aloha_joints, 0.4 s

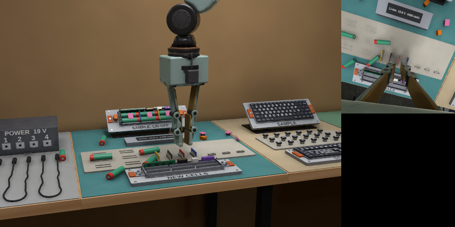R joints 26 37 102 1 42 55, 722 -337 72, 0 1 -100, -99 -15 0, 19. Torso joints 15. Base. Camera 1064 738 421, -26 -93 -24, -96 27 0
[0.456, 0.646, 1.776, 0.009, 0.725, 0.956, 0.11, 0.015, 0.000, 0.000, 0.000]

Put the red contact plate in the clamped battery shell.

[0.467, 0.662, 1.768, 0.006, 0.714, 1.089, 0.11, 0.015, 0.000, 0.000, 0.000]
